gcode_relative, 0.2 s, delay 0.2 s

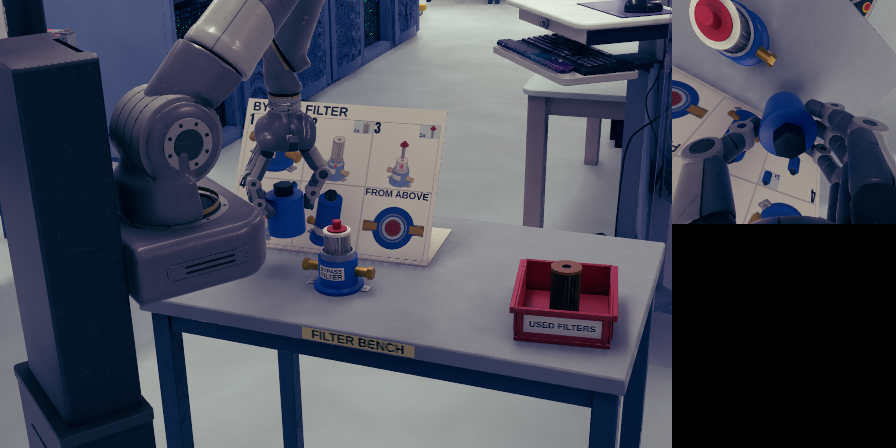R 415 344 132, -3 2 -100, -92 39 3, 64, tips 0 -40 175, 30 36 178, 0 47 178, -30 34 177. Base. Camera -388 -1175 768, 48 80 -37, 85 -53 -3

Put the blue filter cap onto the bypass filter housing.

G91 G1 X8.0 Y-37.9 Z23.6 A0.0 B0.0 C0.0 S48.9
